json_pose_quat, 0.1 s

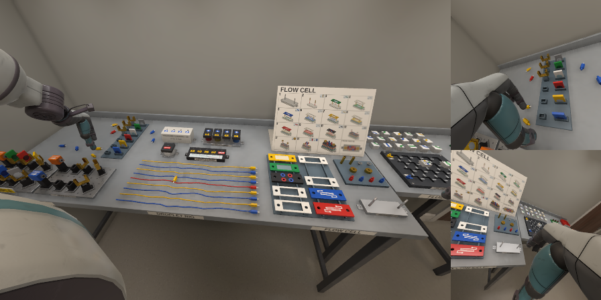R 630 -230 222, 0 0 -100, 100 0 0, 119, tips 21 -14 152, 30 130 154, 6 130 155. L 354 855 105, 0 -2 -100, -44 -90 2, 30, tips 21 -23 153, 22 -93 154, 8 -54 92. Base. Head 36 40. Camera 199 50 560, 62 45 -64, 59 -81 0
{"right": {"position": [0.630, -0.230, 0.222], "rotation": [0.001, 0.707, 0.707, -0.001], "gripper": 0.119, "thumb": [0.021, -0.014, 0.152], "index": [0.030, 0.130, 0.154], "middle": [0.006, 0.130, 0.155]}, "left": {"position": [0.354, 0.855, 0.105], "rotation": [0.008, 0.974, -0.227, 0.002], "gripper": 0.030, "thumb": [0.021, -0.023, 0.153], "index": [0.022, -0.093, 0.154], "middle": [0.008, -0.054, 0.092]}, "base": [0.000, 0.000, 0.000], "head": [0.628, 0.699]}

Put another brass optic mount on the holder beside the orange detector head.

{"right": {"position": [0.629, -0.230, 0.222], "rotation": [0.001, 0.707, 0.707, 0.000]}, "left": {"position": [0.391, 0.876, 0.105], "rotation": [0.002, 0.995, -0.103, 0.002], "index": [0.022, -0.092, 0.154]}, "base": [0.000, 0.000, 0.001]}
